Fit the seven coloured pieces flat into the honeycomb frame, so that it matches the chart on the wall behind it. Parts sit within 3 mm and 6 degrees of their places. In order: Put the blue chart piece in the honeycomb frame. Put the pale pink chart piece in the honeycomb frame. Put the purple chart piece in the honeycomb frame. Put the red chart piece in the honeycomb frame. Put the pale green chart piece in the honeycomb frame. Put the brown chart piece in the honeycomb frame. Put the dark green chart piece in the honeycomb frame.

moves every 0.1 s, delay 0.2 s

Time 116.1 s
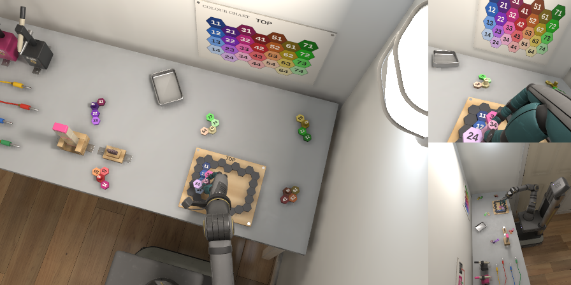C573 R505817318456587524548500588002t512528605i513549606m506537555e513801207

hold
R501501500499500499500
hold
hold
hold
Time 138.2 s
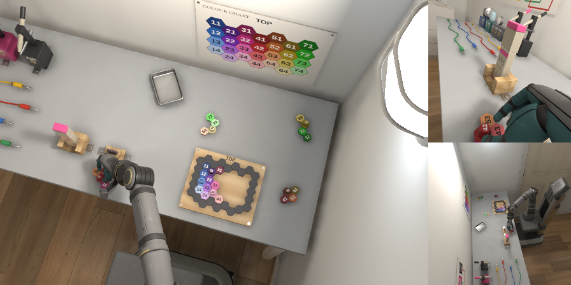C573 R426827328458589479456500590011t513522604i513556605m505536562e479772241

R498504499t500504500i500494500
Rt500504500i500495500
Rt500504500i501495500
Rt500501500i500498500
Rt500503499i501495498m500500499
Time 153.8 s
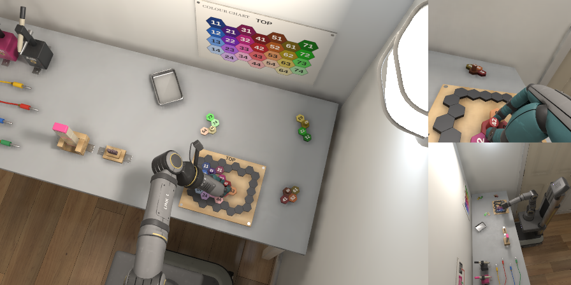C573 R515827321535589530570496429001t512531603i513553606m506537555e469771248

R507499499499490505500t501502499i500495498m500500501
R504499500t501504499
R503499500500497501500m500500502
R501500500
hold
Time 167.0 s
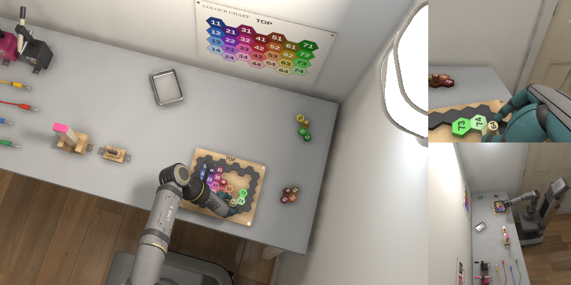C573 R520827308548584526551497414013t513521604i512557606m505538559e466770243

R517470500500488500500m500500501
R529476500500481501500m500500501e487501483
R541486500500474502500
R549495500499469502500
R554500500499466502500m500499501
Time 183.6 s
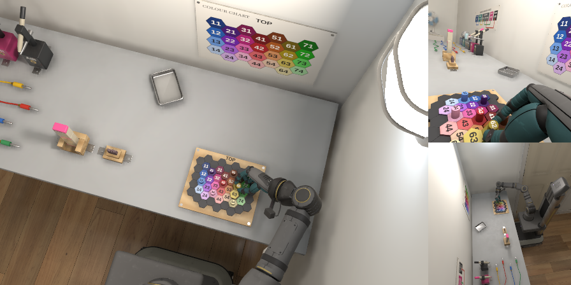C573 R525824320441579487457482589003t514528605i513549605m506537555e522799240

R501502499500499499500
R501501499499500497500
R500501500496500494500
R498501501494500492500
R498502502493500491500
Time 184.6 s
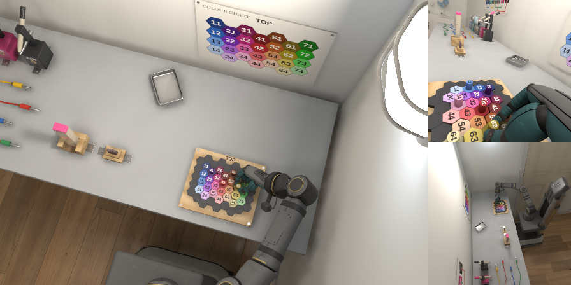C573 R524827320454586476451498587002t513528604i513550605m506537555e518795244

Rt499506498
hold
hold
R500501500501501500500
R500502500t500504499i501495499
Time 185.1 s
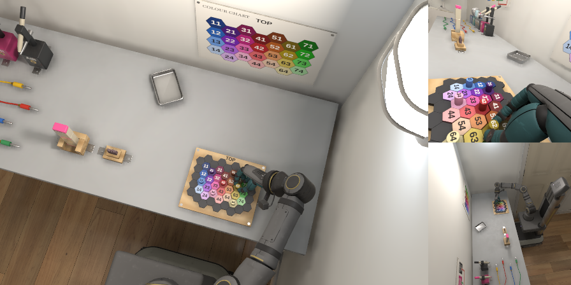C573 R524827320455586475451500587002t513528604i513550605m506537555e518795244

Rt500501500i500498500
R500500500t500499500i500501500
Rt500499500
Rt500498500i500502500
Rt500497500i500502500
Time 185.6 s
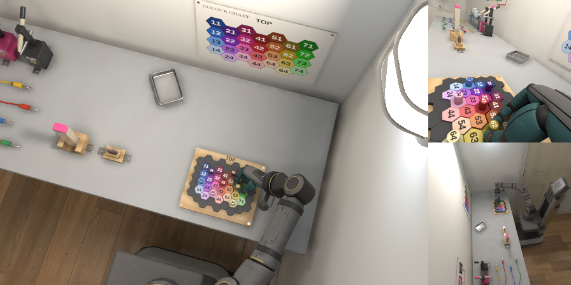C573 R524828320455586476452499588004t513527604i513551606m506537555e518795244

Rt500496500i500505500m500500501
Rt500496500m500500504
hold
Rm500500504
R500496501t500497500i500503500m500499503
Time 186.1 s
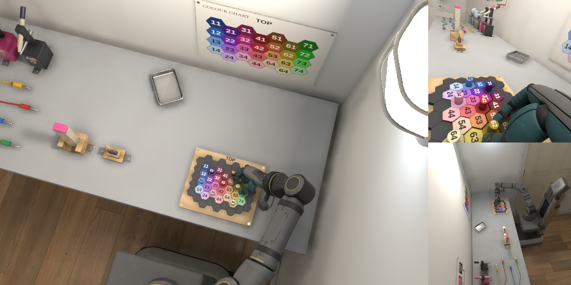C573 R524828320455586476452499588011t513523604i513556606m506537558e518795244

R500486500m500499503
R500474500m500500502
R500462500
R500455501t500496500i500503500
R500454501t500493500i500506500
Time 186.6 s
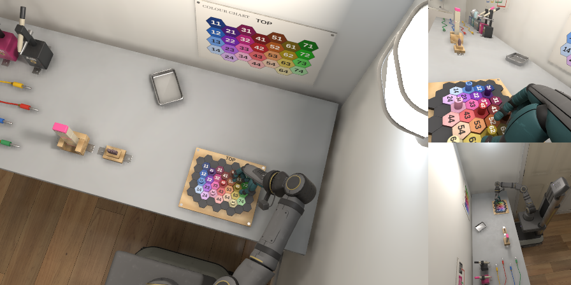C573 R524822320455586476452499588015t513520604i513559606m506536562e517793245

R500458500t500494500
R500466500
R500476500
R500488500
R500496500
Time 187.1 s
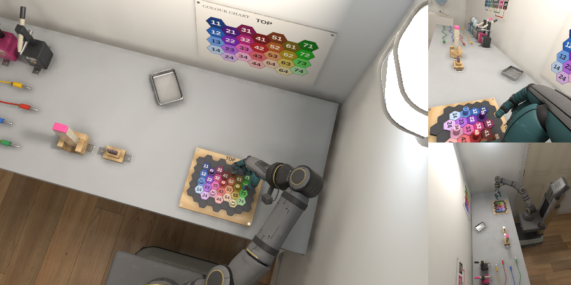C573 R524803320455586476452499588024t512513604i513565606m506537562e514793253

hold
hold
hold
hold
hold
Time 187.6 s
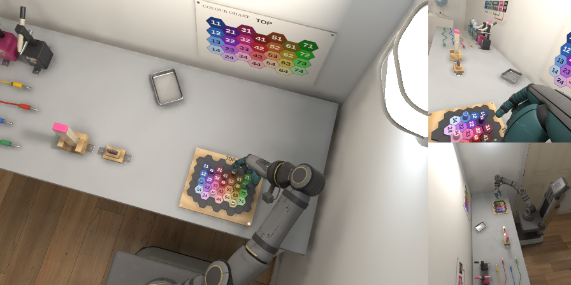C573 R524801320455586476452499588025t512513604i513565606m506537562e514793254

hold
hold
hold
hold
hold
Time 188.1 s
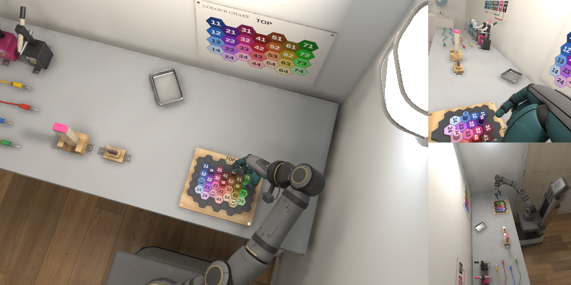C573 R524801320455586476452499588025t512513604i513565606m506537562e514793254

done
